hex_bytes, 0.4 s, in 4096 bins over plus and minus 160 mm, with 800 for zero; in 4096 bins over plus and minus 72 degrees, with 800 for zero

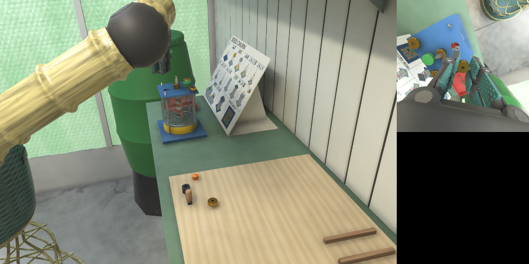R -150 314 1080, 0 100 0, -89 0 45, 22. Base. Camera 555, -3 47 88, 100 6 0

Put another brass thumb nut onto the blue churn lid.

7B585D9847FB80972BE2F800800800
